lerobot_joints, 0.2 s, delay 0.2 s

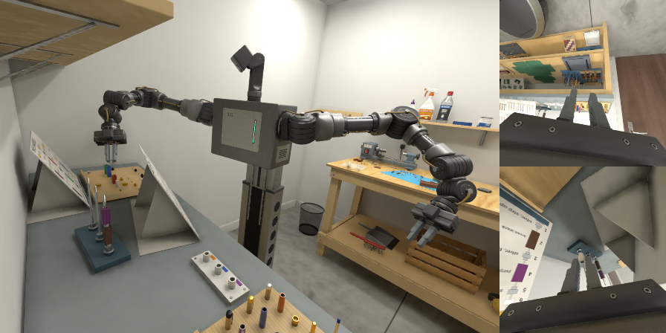R joints 114 69 -116 110 -47 20 85, 523 -347 1066, 28 55 -79, -81 57 11, 12. L joints 72 131 -110 88 -35 51 27, 94 702 974, 59 -32 -74, 54 84 7, 22. Torso joints 773. Base. Camera 917 616 1341, -79 -55 -28, -59 80 9
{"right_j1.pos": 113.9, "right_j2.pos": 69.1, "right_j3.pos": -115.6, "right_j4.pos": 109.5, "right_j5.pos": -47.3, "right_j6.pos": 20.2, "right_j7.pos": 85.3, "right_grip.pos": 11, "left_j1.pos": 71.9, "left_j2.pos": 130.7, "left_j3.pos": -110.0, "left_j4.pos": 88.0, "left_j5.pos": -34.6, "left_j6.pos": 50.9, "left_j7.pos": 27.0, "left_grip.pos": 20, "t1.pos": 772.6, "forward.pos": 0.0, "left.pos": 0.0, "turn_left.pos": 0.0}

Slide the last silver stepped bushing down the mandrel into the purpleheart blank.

{"right_j1.pos": 110.8, "right_j2.pos": 54.2, "right_j3.pos": -111.1, "right_j4.pos": 104.1, "right_j5.pos": -44.1, "right_j6.pos": 19.3, "right_j7.pos": 90.3, "right_grip.pos": 8, "left_j1.pos": 71.8, "left_j2.pos": 130.7, "left_j3.pos": -109.9, "left_j4.pos": 88.0, "left_j5.pos": -34.6, "left_j6.pos": 51.0, "left_j7.pos": 27.0, "left_grip.pos": 20, "t1.pos": 772.3, "forward.pos": 0.0, "left.pos": 0.0, "turn_left.pos": 0.0}
